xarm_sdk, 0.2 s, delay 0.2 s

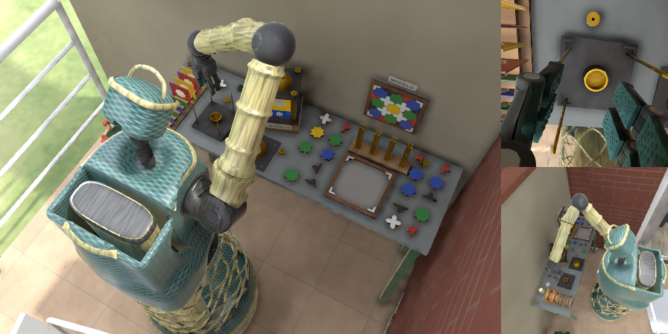R 531 128 193, 2 -1 -100, -22 -98 0, 52. Base. Camera -401 -694 1678, 40 29 -87, 49 -87 -6
arm.set_servo_cartesian([530.9, 128.4, 192.5, 179.9, -1.0, -12.6])
arm.set_gripper_position(392)
base.move(0.0, 0.0, 0.0)

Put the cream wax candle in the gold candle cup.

arm.set_servo_cartesian([592.0, 180.0, 188.8, 180.2, -0.6, -43.5])
